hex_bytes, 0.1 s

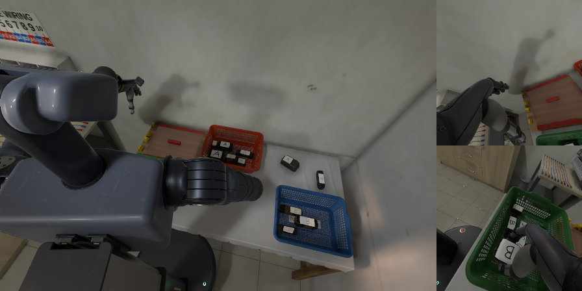R -234 941 395, 13 95 -30, -94 21 26, 47, tips 15 14 124, 23 76 126, 6 77 126, -10 40 58, -21 41 52. L -351 613 688, 0 100 0, 1 0 -100, 96, tips 15 12 123, 21 -106 124, 4 -106 125, -13 -107 122, -28 -104 102. Base. Camera 1780, 1 80 60, 100 -2 0

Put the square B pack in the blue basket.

8357A26F67CA8428CEA98800800800800800800800800800800800800800800800800800800800800800000800800800800800800800800800800800800800800800800800800
